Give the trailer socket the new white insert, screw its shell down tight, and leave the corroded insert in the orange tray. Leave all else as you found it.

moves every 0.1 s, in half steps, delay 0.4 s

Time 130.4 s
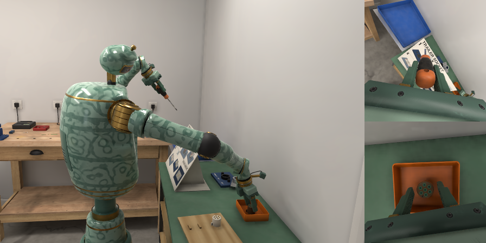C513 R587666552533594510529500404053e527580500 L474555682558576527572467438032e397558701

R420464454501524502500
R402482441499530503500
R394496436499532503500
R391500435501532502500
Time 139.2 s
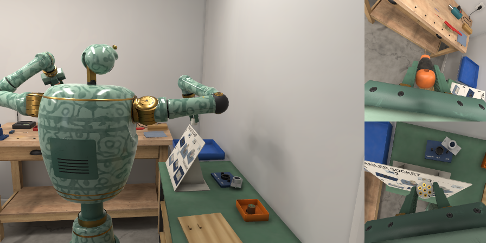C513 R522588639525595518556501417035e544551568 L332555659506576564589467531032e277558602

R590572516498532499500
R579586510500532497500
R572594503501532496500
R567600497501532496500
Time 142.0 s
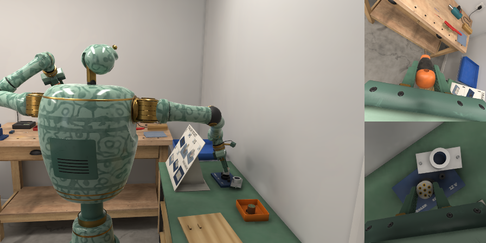C513 R571659640534594493480500402035e539569584 L332555659506576564589467531032e277558602

R498510499
R500510500
R500510500
R498510499
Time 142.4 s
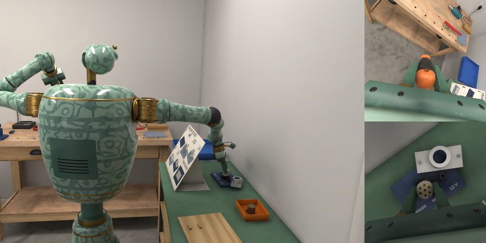C513 R570661640534594493479500402035e539570585 L332555659506576564589467531032e277558602

R501510498
R501508498
R500508500
R500506500
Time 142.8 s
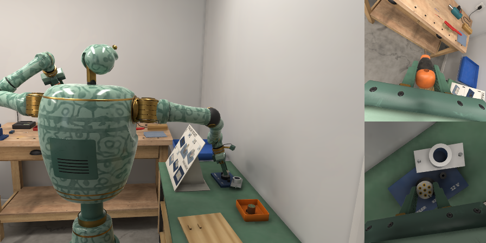C513 R570664640534594493480500402035e538571586 L332555659506576564589467531032e277558602

hold
hold
R500500500
hold
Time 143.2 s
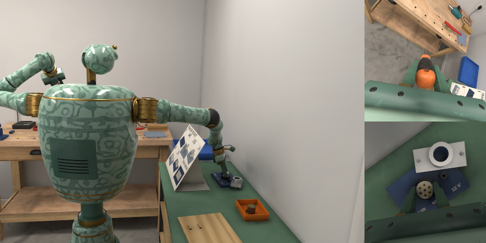C513 R570665640534594493479500402035e538572586 L332555659506576564589467531032e277558602

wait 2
R500502500500500500519
R497502500
R494494501500498500500
R493478499
R490458500
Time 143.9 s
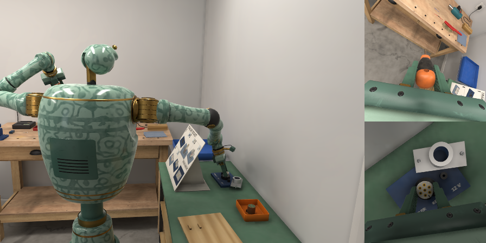C513 R570665640534594493479500402035e537572586 L332555659506576564589467531032e277558602

R490444497
R504450483
R522466466
R542490451
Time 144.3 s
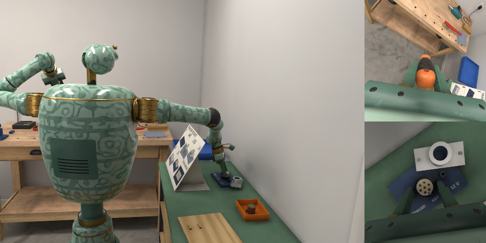C513 R569663641534594493480500402054e538571585 L332555659506576564589467531032e277558602

R552510444500502500512
R543516453
R528512468
R514506483
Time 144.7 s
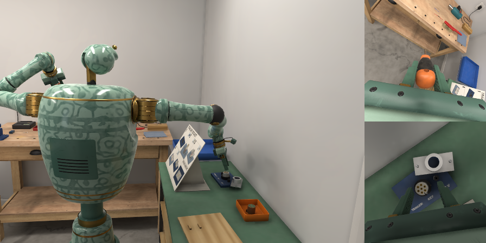C513 R572653636534594493480500402054e541567578 L332555659506576564589467531032e277558602

hold
R500500500
hold
hold
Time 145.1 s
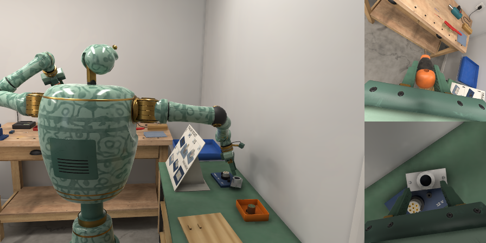C513 R580656627534594493479500402066e543567571 L332555659506576564589467531032e277558602

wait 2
R501508498499500502493
R504518498
R508528499
R512536497
R512536497
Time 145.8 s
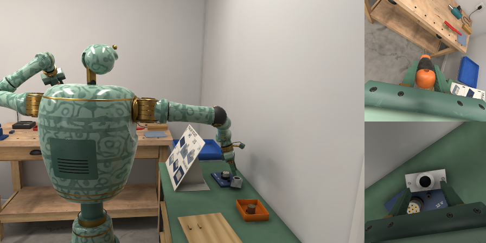C513 R580656627534594493479500402066e543567571 L332555659506576564589467531032e277558602

R511530496
R507522498
R504514498
hold
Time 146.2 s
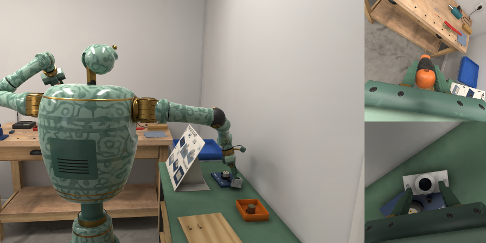C513 R582662626533594492479499402059e542570575 L332555659506576564589467531032e277558602

R501500498
R501498498501500498492
hold
R500500500
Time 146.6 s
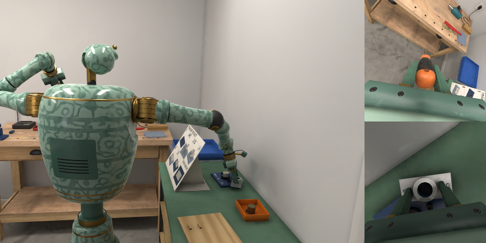C513 R584668626533594492479499402059e541573578 L332555659506576564589467531032e277558602

hold
hold
R500498500500500500488
hold
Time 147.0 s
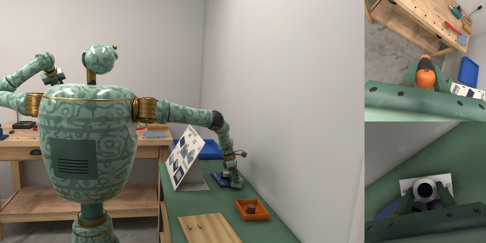C513 R584668626534594493479500402051e541573577 L332555659506576564589467531032e277558602

hold
hold
hold
hold
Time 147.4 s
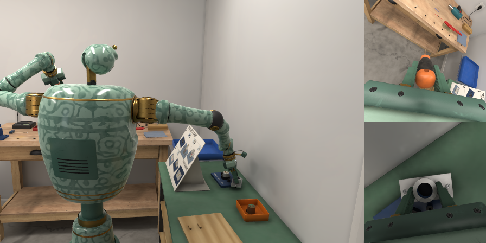C513 R584668626534594493479500402047e541573577 L332555659506576564589467531032e277558602

R500498497
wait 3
R501488498
R500474500
R499456502
R495442503499496502500
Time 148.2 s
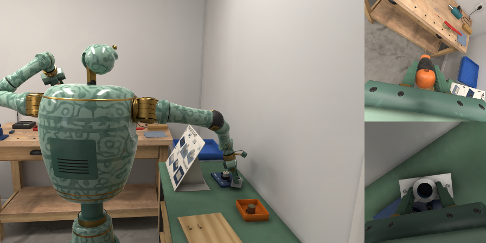C513 R584668626534594493479500402048e541573577 L332555659506576564589467531032e277558602

R485446516500482503500
R472458532500468503500
R458476546500456500500e503488500
R451490555500448500500e499494507
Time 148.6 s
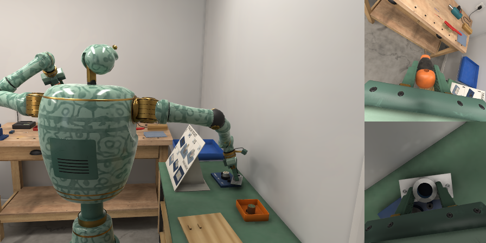C513 R584662626534594493479500402048e542570574 L332555659506576564589467531032e277558602

R457504547500454500500e497498513
R468512533500466500500e497504513
R482514519500480500500e497504510
R493512505
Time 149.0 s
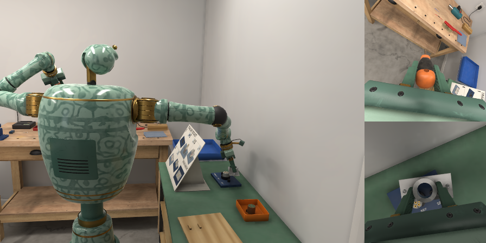C513 R579654631533594499497500400048e543566571 L332555659506576564589467531032e277558602

R497506500502498501500
hold
hold
hold
